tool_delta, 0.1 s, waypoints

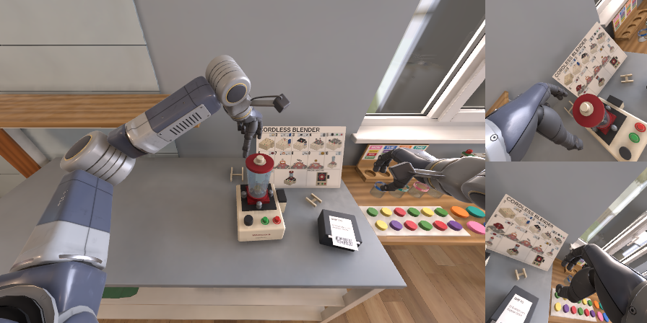R 370 324 325, 5 94 33, 21 -33 92, 38, tips 15 20 124, 24 74 126, 6 74 125, -10 40 66, -22 39 60. L 28 297 448, 0 100 1, -36 1 -93, 93, tips 15 9 123, 24 -100 126, 7 -99 126, -10 -40 66, -21 -40 59. Base. Head 6 39. Camera 656, 0 64 77, 100 0 0

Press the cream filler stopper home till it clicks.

R500501502500500499501t500500500i500500500m500500500r500500500l500500500 L482531488500499499498t500497501i500500500m500500500r500500499l499500500 B500500500 E497500
